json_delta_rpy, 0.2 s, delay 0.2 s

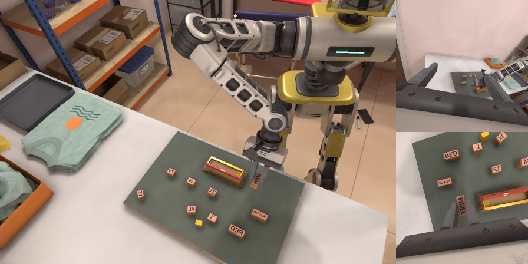R 402 -231 111, 33 -13 -93, -37 -93 -1, 19. L 373 109 440, 66 -71 -24, -71 -69 13, 110. Base. Camera 801 -290 831, -60 -16 -78, -15 99 -8

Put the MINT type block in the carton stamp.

{"right": {"position": {"x": -12.2, "y": -24.1, "z": 0.0}, "rotation": {"roll": 0.2, "pitch": -0.1, "yaw": -17.3}, "grip": 0.00}}
